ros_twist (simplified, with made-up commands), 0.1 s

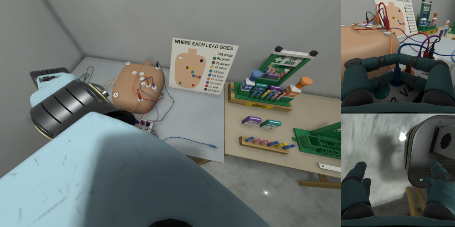R -53 -291 509, -5 0 -100, -5 100 0, 112, tips 19 -66 131, 19 66 131, -19 66 131, -19 -66 131. L 169 411 857, 98 -20 -5, -20 -98 -2, 0, tips 19 5 108, 19 -6 108, -19 -12 108, -19 9 108. Base. Head 40 62. Camera 97 40 1441, 36 30 -88, 64 -77 0

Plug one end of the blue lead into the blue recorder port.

right_twist: {linear: {x: 0.000, y: 0.000, z: 0.000}, angular: {x: 0.00, y: 0.00, z: 0.00}}
right_gripper: {position: 0.112}
right_thumb: {thumb_x: 0.000, thumb_y: 0.000, thumb_z: 0.000}
right_index: {index_x: 0.000, index_y: 0.000, index_z: 0.000}
right_middle: {middle_x: 0.000, middle_y: 0.000, middle_z: 0.000}
right_ring: {ring_x: 0.000, ring_y: 0.000, ring_z: 0.000}
left_twist: {linear: {x: 0.001, y: 0.004, z: 0.010}, angular: {x: 0.00, y: 0.00, z: 0.00}}
left_gripper: {position: 0.004}
left_thumb: {thumb_x: 0.000, thumb_y: 0.090, thumb_z: 0.030}
left_index: {index_x: 0.000, index_y: -0.110, index_z: 0.040}
left_middle: {middle_x: 0.000, middle_y: -0.081, middle_z: 0.041}
left_ring: {ring_x: 0.000, ring_y: 0.100, ring_z: 0.040}
cmd_vel: {linear: {x: 0.000, y: 0.000}, angular: {z: 0.00}}
head: {pan: 0.00, tilt: 0.00}
